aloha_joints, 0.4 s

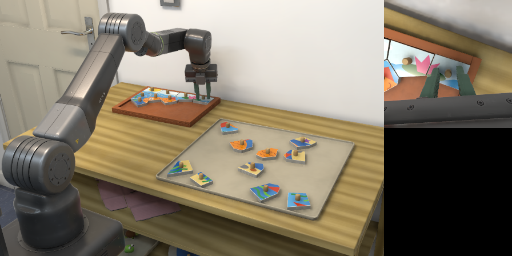R joints -6 69 31 5 66 -20, 846 40 38, 23 11 -97, 43 -90 0, 28. Torso joints 408. Base. Camera -525 -791 683, 76 49 -44, 52 -85 -5
[-0.110, 1.202, 0.535, 0.091, 1.160, -0.355, 0.26, 0.408, 0.000, 0.000, 0.000]

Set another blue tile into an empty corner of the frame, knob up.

[-0.110, 1.188, 0.526, 0.090, 1.182, -0.354, 0.26, 0.408, 0.000, 0.000, 0.000]
